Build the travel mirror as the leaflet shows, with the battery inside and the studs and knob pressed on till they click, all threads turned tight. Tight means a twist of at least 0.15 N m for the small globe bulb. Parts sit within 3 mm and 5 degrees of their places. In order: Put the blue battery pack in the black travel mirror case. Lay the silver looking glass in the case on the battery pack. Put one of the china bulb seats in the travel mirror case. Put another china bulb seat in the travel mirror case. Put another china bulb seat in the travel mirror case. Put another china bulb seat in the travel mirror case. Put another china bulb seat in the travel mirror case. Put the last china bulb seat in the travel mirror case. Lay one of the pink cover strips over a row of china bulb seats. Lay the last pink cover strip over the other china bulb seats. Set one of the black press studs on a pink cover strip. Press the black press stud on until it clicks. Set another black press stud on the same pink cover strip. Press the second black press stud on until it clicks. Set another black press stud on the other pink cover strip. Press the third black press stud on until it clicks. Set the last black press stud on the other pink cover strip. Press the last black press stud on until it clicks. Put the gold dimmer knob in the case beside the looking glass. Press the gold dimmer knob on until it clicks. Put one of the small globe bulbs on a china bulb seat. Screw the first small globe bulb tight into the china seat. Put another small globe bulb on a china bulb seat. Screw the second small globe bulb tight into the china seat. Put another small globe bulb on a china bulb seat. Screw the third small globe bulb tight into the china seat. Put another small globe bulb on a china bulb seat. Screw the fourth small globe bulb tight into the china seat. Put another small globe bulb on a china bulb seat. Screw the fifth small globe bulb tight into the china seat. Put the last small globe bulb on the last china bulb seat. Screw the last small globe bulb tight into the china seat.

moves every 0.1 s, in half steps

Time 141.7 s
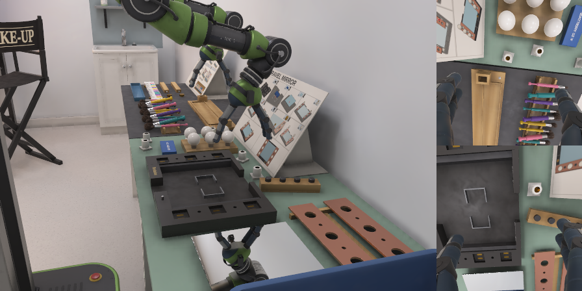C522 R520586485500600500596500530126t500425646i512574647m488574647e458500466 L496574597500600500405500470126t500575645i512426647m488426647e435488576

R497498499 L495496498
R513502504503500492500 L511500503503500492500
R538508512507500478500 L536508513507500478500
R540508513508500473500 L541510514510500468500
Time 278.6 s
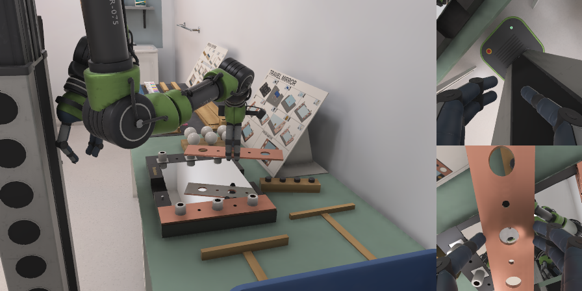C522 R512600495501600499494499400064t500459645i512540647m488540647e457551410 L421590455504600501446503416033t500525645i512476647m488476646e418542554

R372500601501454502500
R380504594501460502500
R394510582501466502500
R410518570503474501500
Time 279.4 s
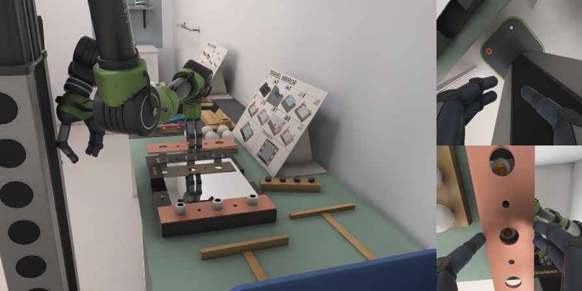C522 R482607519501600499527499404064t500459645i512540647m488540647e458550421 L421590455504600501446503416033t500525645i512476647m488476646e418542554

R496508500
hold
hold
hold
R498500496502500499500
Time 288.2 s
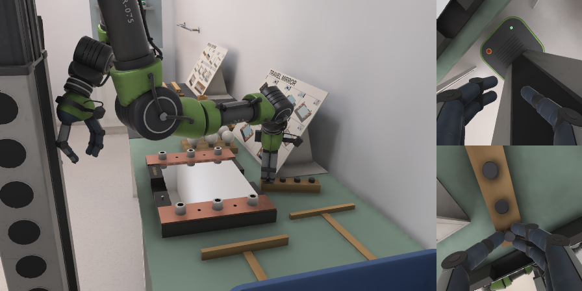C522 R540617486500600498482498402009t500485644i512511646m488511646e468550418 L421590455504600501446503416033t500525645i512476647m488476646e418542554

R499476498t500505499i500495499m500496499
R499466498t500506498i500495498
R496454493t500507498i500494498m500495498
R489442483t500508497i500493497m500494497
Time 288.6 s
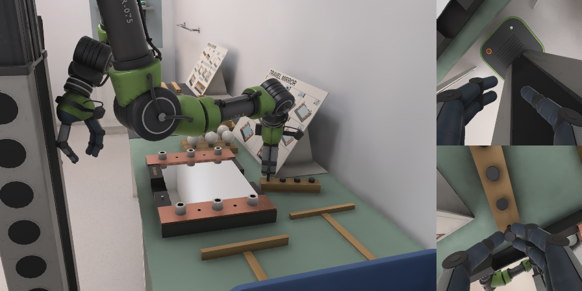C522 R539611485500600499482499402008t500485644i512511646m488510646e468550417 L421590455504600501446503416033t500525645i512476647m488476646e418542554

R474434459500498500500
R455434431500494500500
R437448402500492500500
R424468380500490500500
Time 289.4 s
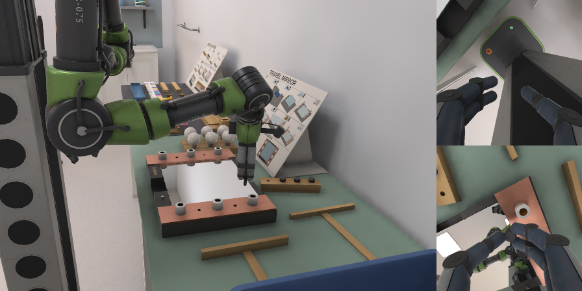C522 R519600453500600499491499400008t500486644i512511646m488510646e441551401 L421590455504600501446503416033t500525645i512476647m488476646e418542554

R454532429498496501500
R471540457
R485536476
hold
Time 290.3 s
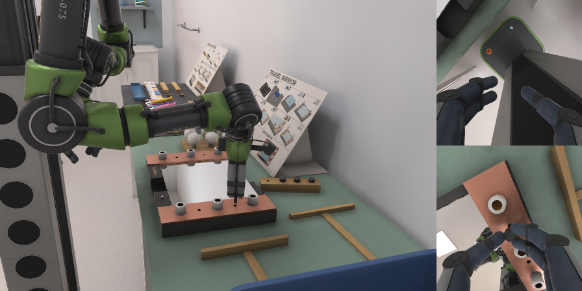C522 R514607445500600498492498400008t500486645i512511646m488510646e432549399 L421590455504600501446503416033t500525645i512476647m488476646e418542554

R498500496508500498500
R497502495515500494500
R497506495513500495500
R496510497
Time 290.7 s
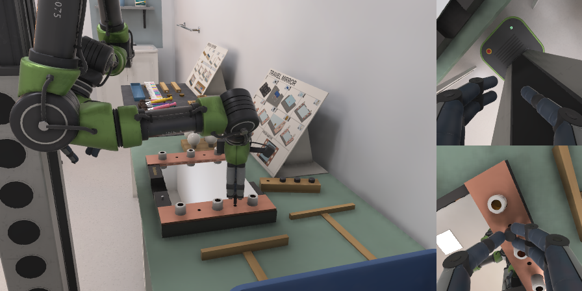C522 R514608445502600505492505400008t500486645i512511646m488510646e429548399 L421590455504600501446503416033t500525645i512476647m488476646e418542554

R497512499
R498514501
R500514500
R500514500
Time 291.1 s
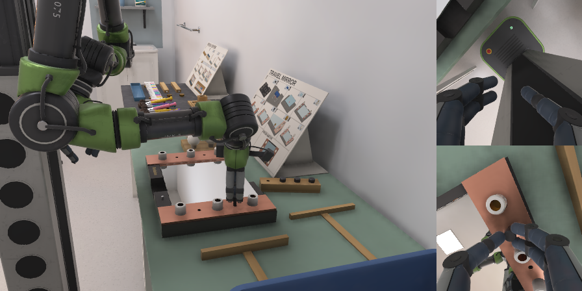C522 R514610445502600505492505400008t500486645i512511646m488510646e429548399 L421590455504600501446503416033t500525645i512476647m488476646e418542554

R500512500
R500512500
R500512500
R499512498
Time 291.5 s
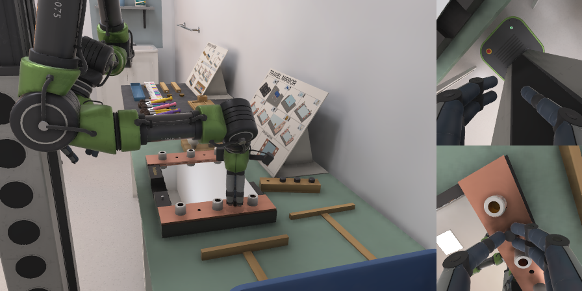C522 R514612445502600505492505400008t500486645i512511646m488510646e429548399 L421590455504600501446503416033t500525645i512476647m488476646e418542554

R497508499
hold
hold
hold
Rt500504499i500496499m500497499
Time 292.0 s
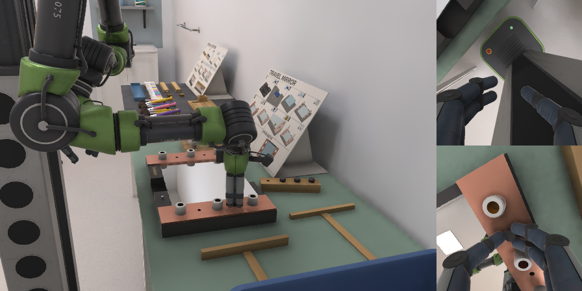C522 R514613445502600505492506400008t500486645i512511646m488510646e429548399 L421590455504600501446503416033t500525645i512476647m488476646e418542554

Rt500501500i500499500m500500501
Rt500499500i500501500m500502500
Rt500497500i500503500m500503500
Rt500496499i500504499m500504499
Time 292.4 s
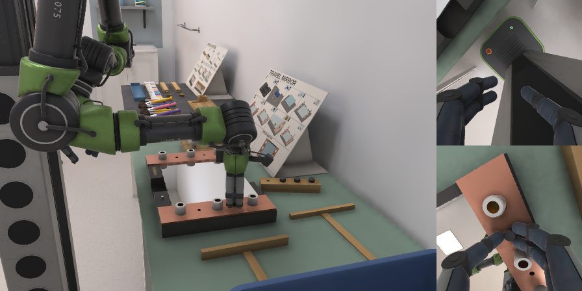C522 R514613445502600505492505400012t500483645i512513647m488512646e429548399 L421590455504600501446503416033t500525645i512476647m488476646e418542554

R500500500t500496500m500504500
Rt500498500i500503500
Rt500500501i500504500m500504500
R500494500t500501500m500504500
R499486498m500504500
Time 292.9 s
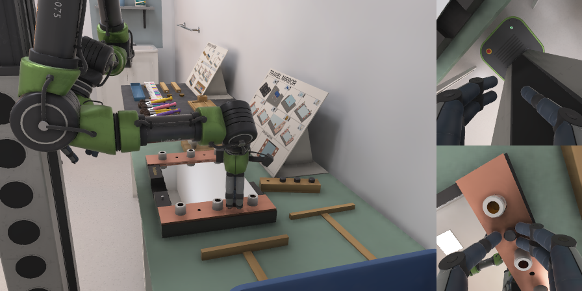C522 R514613445502600505492505400019t500481645i512518646m488517646e429548399 L421590455504600501446503416033t500525645i512476647m488476646e418542554

R500480496m500502500
R499478489498500501500t500499500
R499482480495500503500
R497490472491500505500i500500501
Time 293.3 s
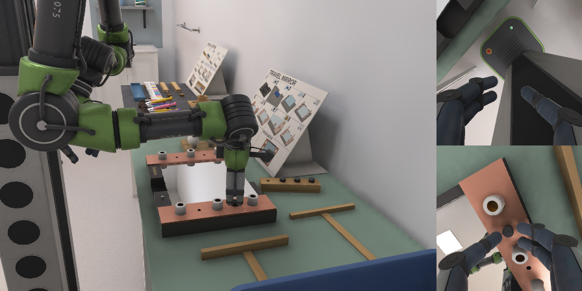C522 R514610443502600504492505400021t500481645i512519646m488519646e429548399 L421590455504600501446503416033t500525645i512476647m488476646e418542554

R498500474491500505500
R498510483
R500516491t500499501
R501518497
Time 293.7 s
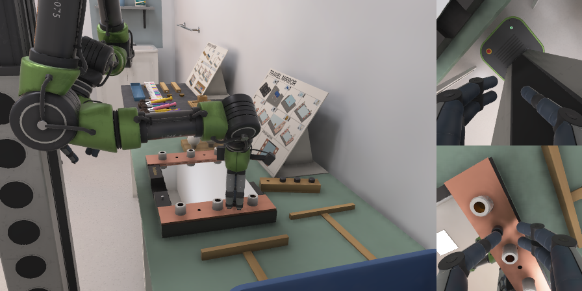C522 R513610440500600501492501400021t500481645i512519647m488519646e429548400 L421590455504600501446503416033t500525645i512476647m488476646e418542554

R499518498
hold
hold
hold
R498498496t500496502i500501500
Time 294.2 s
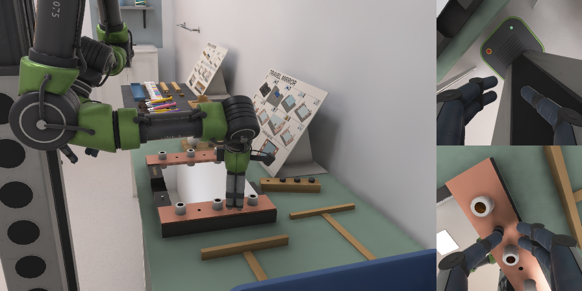C522 R513611440500600502492502400020t500482644i512519647m488519646e429548400 L420590455504600501446503416033t500525645i512476647m488476646e418542554

R502480499
R510464511t500496502
R524452528497496499500t500499500m500501500
R542456555497492499500t500501499
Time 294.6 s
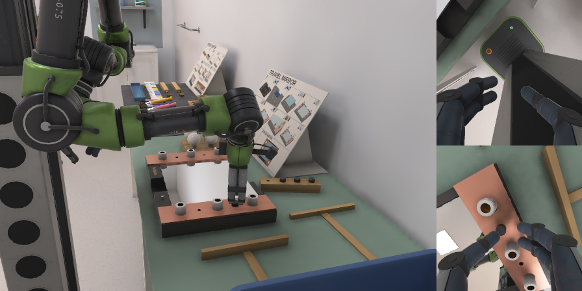C522 R515606442500600500493500400024t500478646i512520647m488519646e431549400 L421590455504600501446503416033t500525645i512476647m488476646e418542554

R561462578497488499500
R579472599498484501500
R589478609498482501500
R592486616498480501500
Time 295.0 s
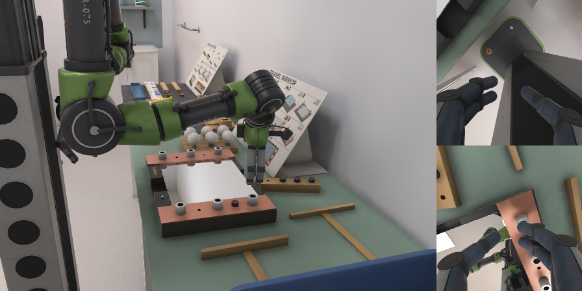C522 R527601457500600499501499400023t500479645i512520647m488520646e449551404 L421589455504600501446503416033t500525645i512476647m488476646e418542554

R592492616498480501500
R586500608500480500500
R579506599500484500500
R566512583499486498500
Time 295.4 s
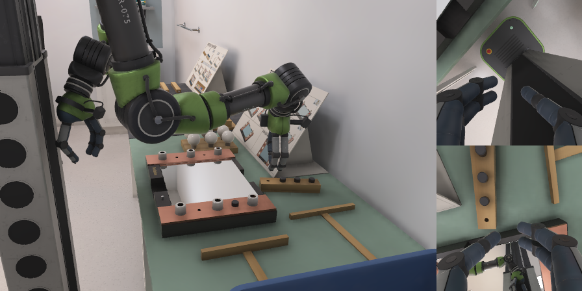C522 R542601476499600497513497401023t500479645i512520647m488520646e470550416 L421590455504600501446503416033t500525645i512476647m488476646e418542554

R553518567
R538526546502494499500
R522530529
R510524515502498499500
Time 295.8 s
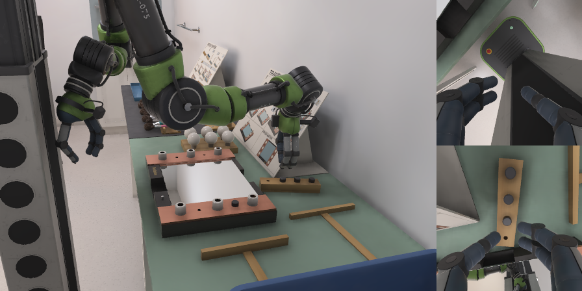C522 R550605485499600497517497401023t500479645i512520647m488520646e480546424 L421590455504600501446503416033t500525645i512476647m488476646e418542554

hold
hold
hold
R496514497502500499500
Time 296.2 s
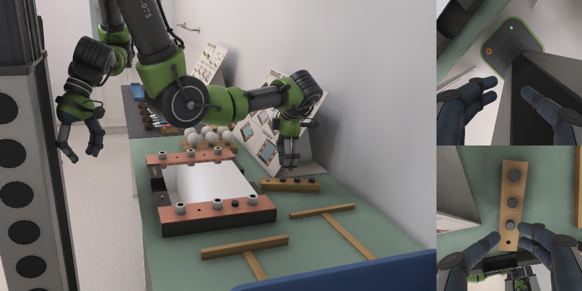C522 R551607486500600497517497402023t500479645i512520647m488520646e481546424 L421590455504600501446503416033t500525645i512476647m488476646e418542554

R495530496504500498500
R494542497
R496542497
R496538497
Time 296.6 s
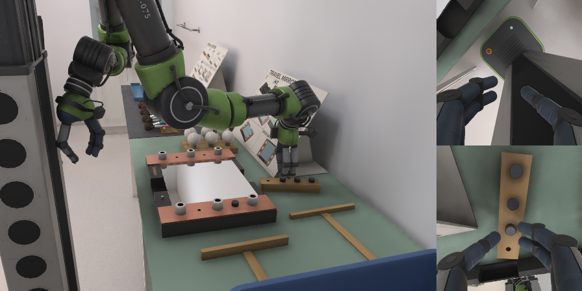C522 R550614486500600498517498401023t500479645i512520647m488520646e481546424 L421590455504600501446503416033t500525645i512476647m488476646e418542554

R499530498
hold
hold
R497500499
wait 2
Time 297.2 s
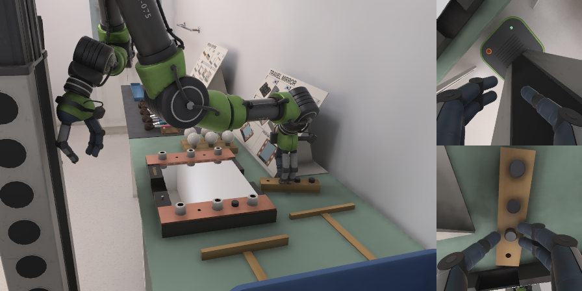C522 R550617486501600498517498401023t500479645i512519647m488520646e481546424 L421590455504600501446503416033t500525645i512476647m488476646e418542554

hold
Rt500504500i500495499m500497500
Rt500505500m500496500
Ri500495500
Rt500499500i500496500m500496500
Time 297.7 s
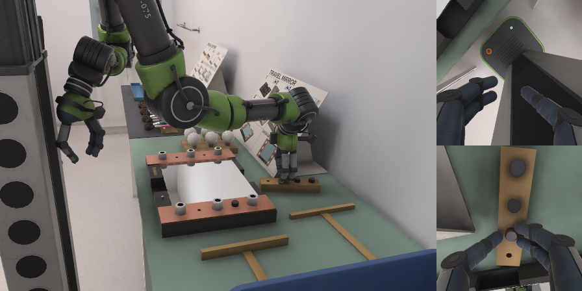C522 R550617486501600498517498401016t500483645i512515646m488517646e481546424 L421590455504600501446503416033t500525645i512476647m488476646e418542554

Rt500499500i500496500m500496500
Ri500495500m500496500
Ri500495500m500496500
Ri500495500m500496500
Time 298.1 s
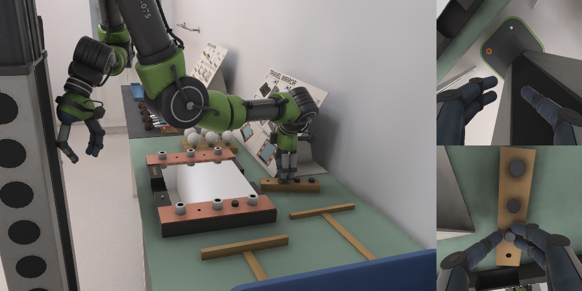C522 R550617486501600498517498401013t500482645i512511647m488513646e481546424 L421590455504600501446503416033t500525645i512476647m488476646e418542554

Ri500501500m500496500
Rt500504499i500499499m500499499
Rt500508497i500496498m500497498
Rt500510496i500493497m500495497
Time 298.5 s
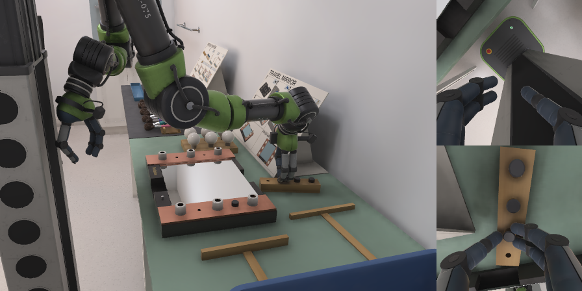C522 R550617486500600499517498401012t500482645i512510646m488512646e481546424 L421590455504600501446503416033t500525645i512476647m488476646e418542554

Rt500510496i500492497m500493497
Rt500510496
hold
hold
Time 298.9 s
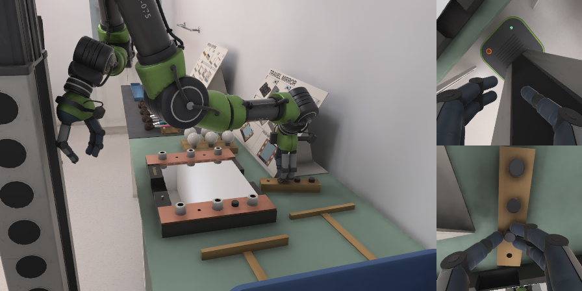C522 R550617486501600499517499401011t500483645i512510646m488511646e481546424 L421590455504600501446503416033t500525645i512476647m488476646e418542554

R497476499t500509497i500494498m500494498
R496456500t500504499i500497499m500497499
R496438500t500498501i500501500m500501500
R496438500t500496500i500502500m500502500
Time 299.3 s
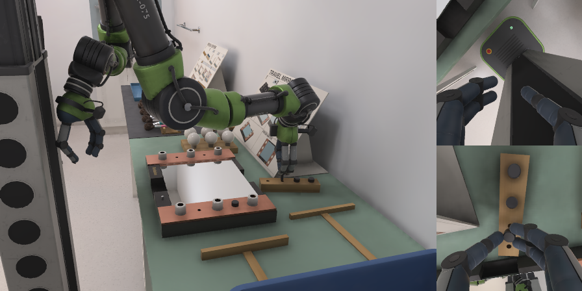C522 R550611486501600499517499401010t500484645i512510646m488511646e480546423 L421590455504600501446503416033t500525645i512476647m488476646e418542554

R497456499t500496500i500504500m500504500
R496480500t500496500i500504500m500504500
Ri500507500m500505500
R498500501t500500501i500506500m500505500
